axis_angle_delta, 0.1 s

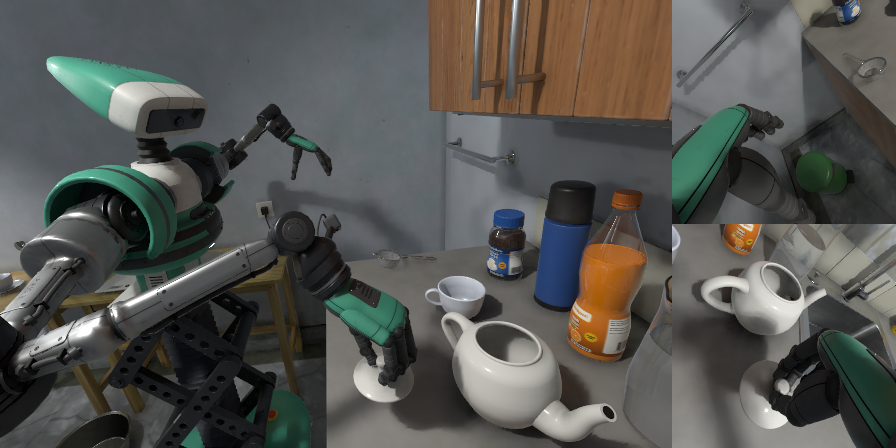R 472 -398 113, -1 1 -100, 94 -35 -1, 12, tips 15 33 124, 21 60 126, 4 60 126, -12 54 122, -28 56 109. L 359 279 249, 0 0 -100, -100 1 0, 96, tips 15 12 123, 21 -106 124, 4 -106 125, -13 -107 122, -28 -104 102. Camera 435 -737 454, -1 93 -36, 99 -3 -12

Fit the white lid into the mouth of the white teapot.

right position: 2.5 0.1 3.3; rotation: 0.64 -0.72 0.27 0.3; gripper: 0.0; thumb: 0.2 1.6 -0.5; index: -0.1 -1.0 -0.3; middle: 0.1 -0.6 -0.2; ring: 0.0 0.0 0.0; little: 0.0 0.0 0.0
left position: -0.1 0.0 0.0
